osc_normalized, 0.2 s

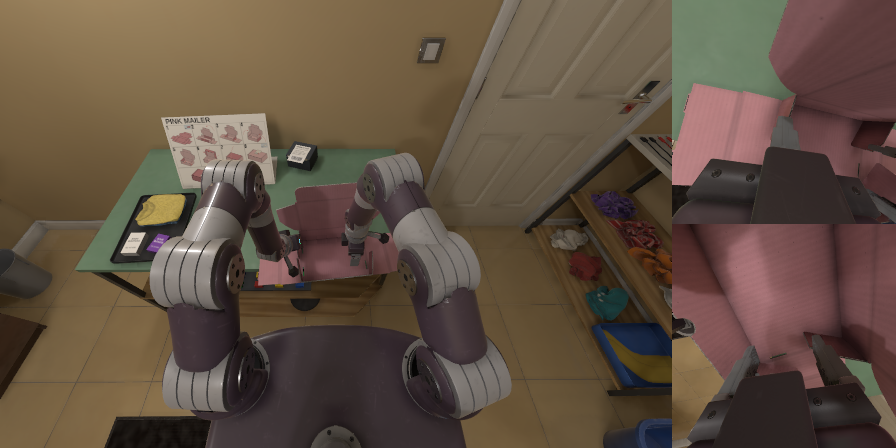R 465 -63 809, 6 0 -100, 100 0 6, 77. L 494 147 827, 57 -13 -81, 12 -96 24, 0. Base. Head 0 54. Camera 31 2 1606, 57 0 -82, 0 -100 0

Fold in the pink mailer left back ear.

[0.000, 0.000, 0.000, 0.000, 0.000, 0.000, -0.65, 0.000, -0.002, -0.036, 0.000, 0.000, 0.000, 1.00, 0.000, 0.000, 0.000, 0.000, 0.000]
